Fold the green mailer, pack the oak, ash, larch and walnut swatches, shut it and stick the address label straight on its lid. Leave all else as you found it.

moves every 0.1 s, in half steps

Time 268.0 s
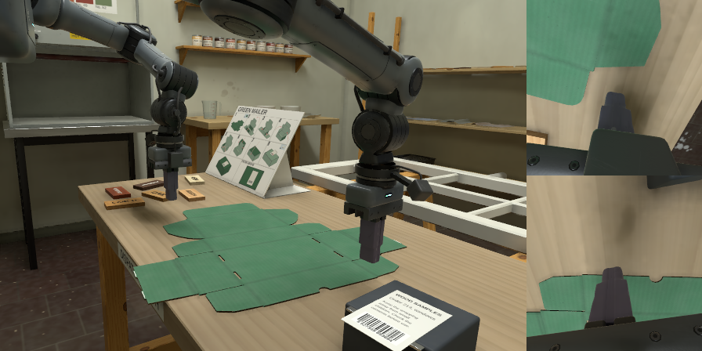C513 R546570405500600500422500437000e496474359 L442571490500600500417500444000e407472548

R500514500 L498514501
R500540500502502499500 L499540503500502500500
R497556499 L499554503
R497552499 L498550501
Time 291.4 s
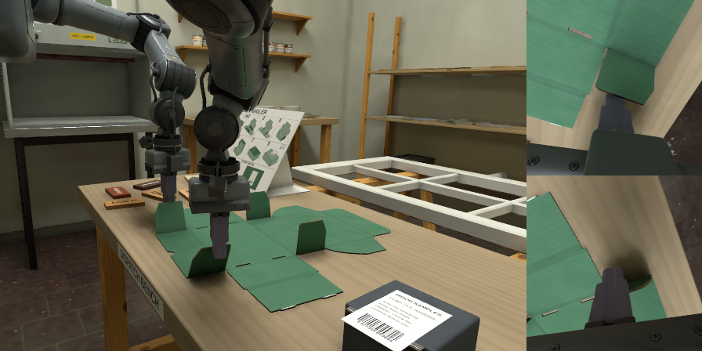C513 R481570408500600500404500473000e491475341 L444570478500600501423500436000e421466537

R473492550505500502500e514500540 L526492451495500498500
R473504550509502505500e507506529 L527504450491500495500
R474514549512500508500 L527514450489500494500
R477526544514500507500 L521526457487500494500
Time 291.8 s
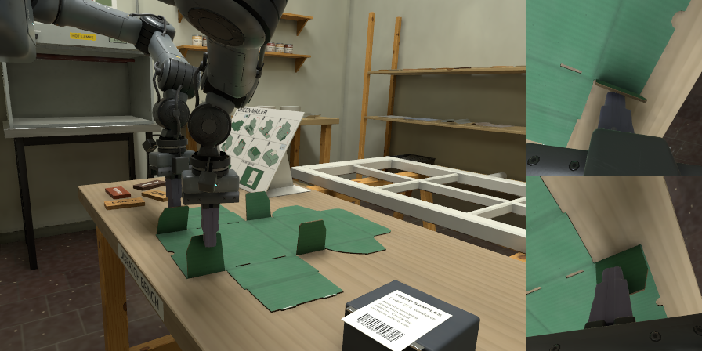C513 R476570418498600505404499474000e492477348 L450570468502600496423499436000e425469532

R482536535510500504500 L518536465489500494500
R486540523505500502500 L512542476494500496500e503526486
R491540514503500501500 L507542486e505522485
R498536505 L504536494e501520491
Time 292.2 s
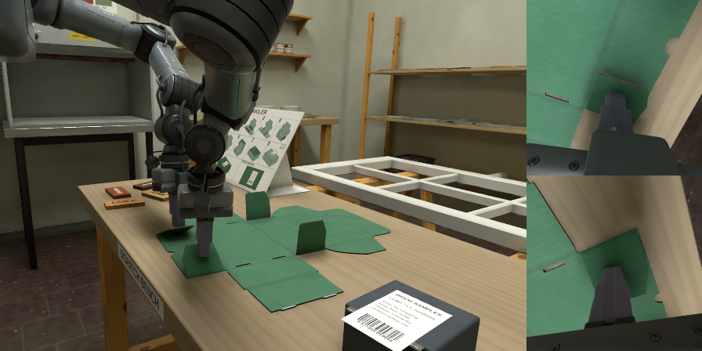C513 R472579425495599511404498473000e491483350 L453579461505599490423497436000e425475529

R500526500 L500524500e499514496
R503494492 L494492507e497494508
R509460484497500499500 L491460516503500501500e497470519
R521448466491500495500 L484448535508500503500
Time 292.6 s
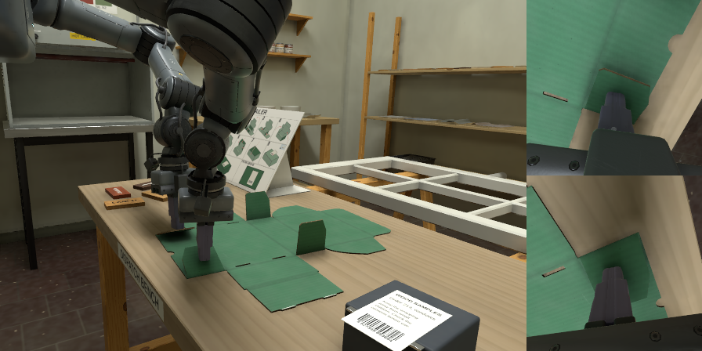C513 R473578423495599510404498473000e491482349 L452578463505599490423498436000e425473530

R529454448486500493500 L474454554514500507500
R533472437486500493500 L465474564514500507500
R540492434490500496500 L467492569511500506500
R562506439495500498500 L485506586
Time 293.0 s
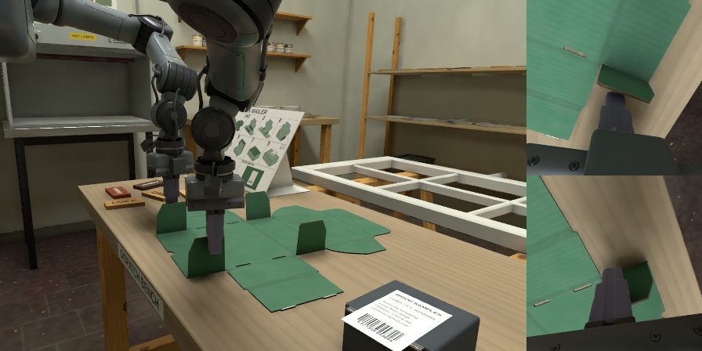C513 R479571412500600502404500473000e491476342 L447571474501600499423500436000e421467536

R586512446497500499500e490478459 L504512602e452482552
R602516448e491478467 L514516615e449482551
R608516446e491484471 L516516621e444484548
R606516442e494490479 L514518620e447488539
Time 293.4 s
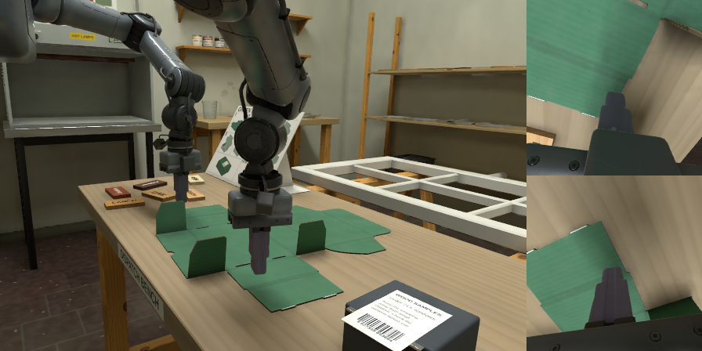C513 R502574398500600500404500473000e489472334 L448575500500600500423500436000e409464548

R605516445e498490490 L515516617
R592514455 L512512601
R570510465 L509510576
R535506480 L504506542
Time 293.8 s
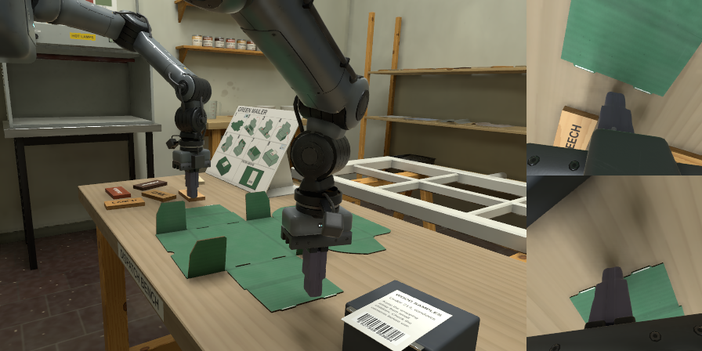C513 R520577389500600500404500473000e489471333 L450577521500600500423500436000e401462553

R510502494
L500500500
hold
hold
hold
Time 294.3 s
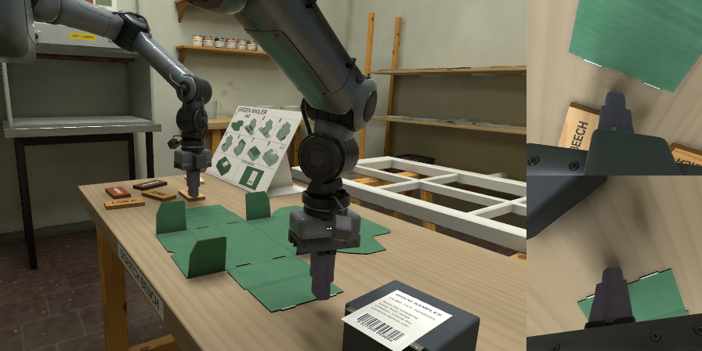C513 R523578387500600500404500473000e489471334 L451578524500600500423500436000e401462554

R500516500 L499516498
R501530502 L499530498
R499530503 L499530498
R500522504 L501522497
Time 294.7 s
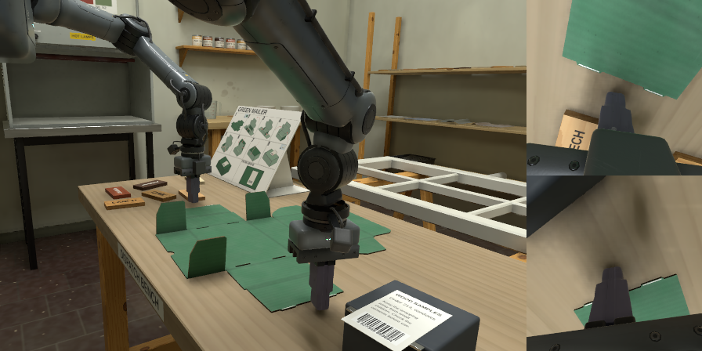C513 R523583388500600500404500473000e489473335 L451582524500600500423500436000e402465553

R496514510 L505514491
R491508514 L509508486
R493504514 L507506486
R496504510 L504504490
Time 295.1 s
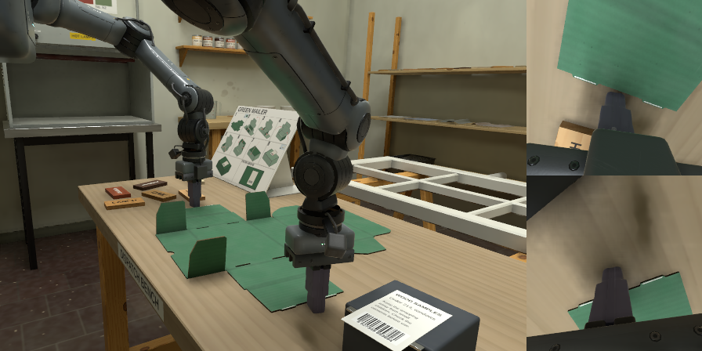C513 R522585390500600500404500473000e489475337 L452585521500600500423500436000e404467551

R493504514 L506504487
R492502518 L506504487
R493496514 L504498490
R493488514 L504490490
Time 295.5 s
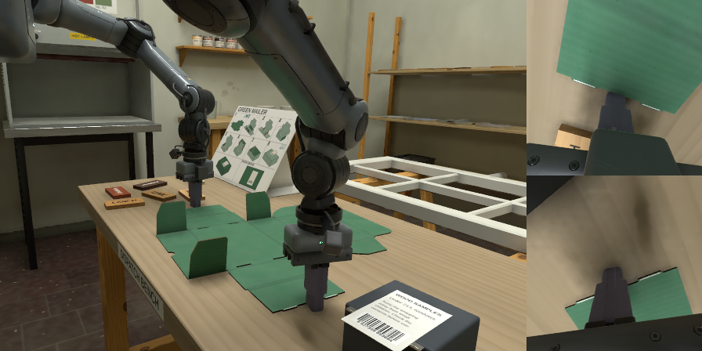C513 R521584391501600499404500474000e490475338 L452585520499600501423500436000e405467550

R493478516 L506478487e504484500
R495470519 L510468483
R490466523 L515464479
R485464528 L517462472
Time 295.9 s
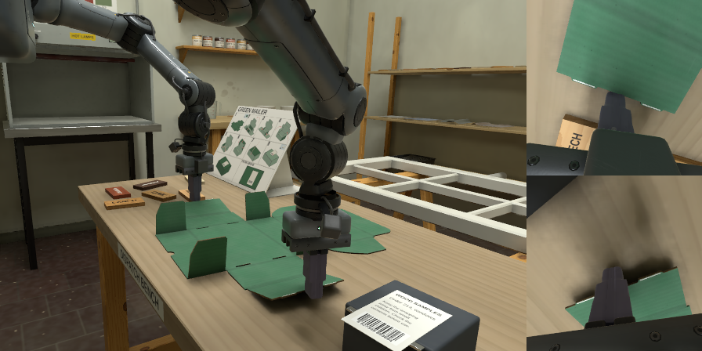C513 R521578392501600498403501474000e490473337 L452579520499600502423500436000e405464551

R482464535 L520462464
R478466541 L524464458
R476472546 L526470451
R473478552 L529476443
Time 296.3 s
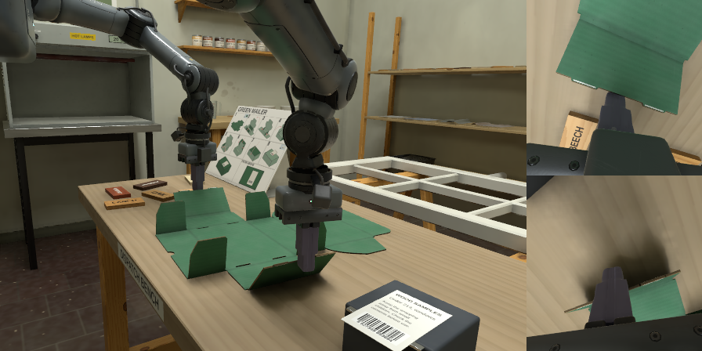C513 R518571397501600499404500474000e491470338 L455571515499600502423500436000e408460549

R470486555 L530488441
R470494553e512500534 L527494444e540500471
R470506553 L526506446
R473516550 L527518450
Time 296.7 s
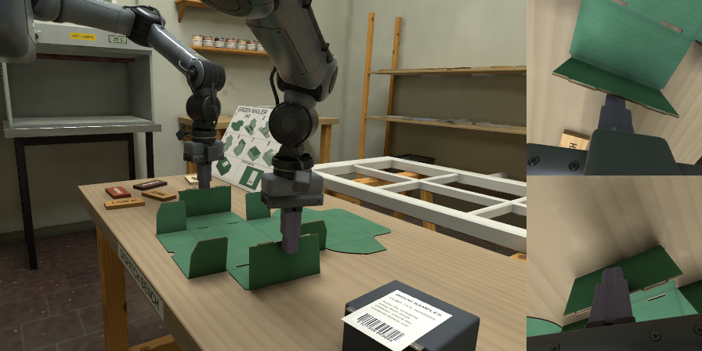C513 R511569410500600500404500473000e494471345 L462569502500600500423500436000e416460543

R476530542 L522530459
R485540528 L514538471
R501538493 L495536504
R519530462 L480530536
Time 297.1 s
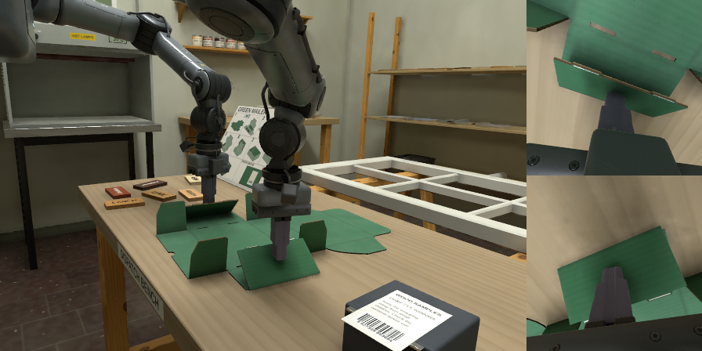C513 R508575416500600500404500473000e494475350 L466575495500600500423500436000e420466538

R524530452 L476530546
R517532463 L479532539e481508516
R512530476 L486530525
R506526487 L493526514
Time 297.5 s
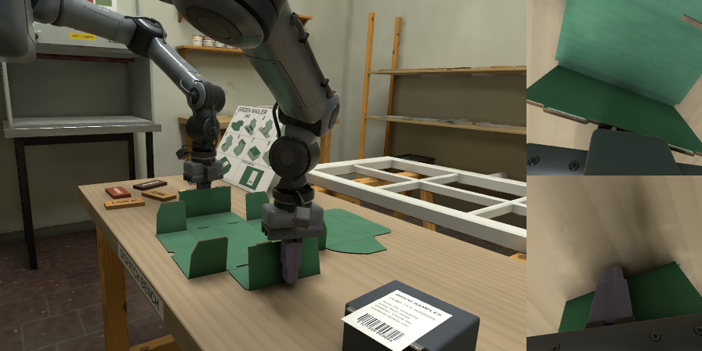C513 R513582407500600500404500473000e492477346 L461582505500600500423500436000e415468542

R501518497 L497518503
R498512505 L503510497
R496506510 L507504491
R493502514 L509504484
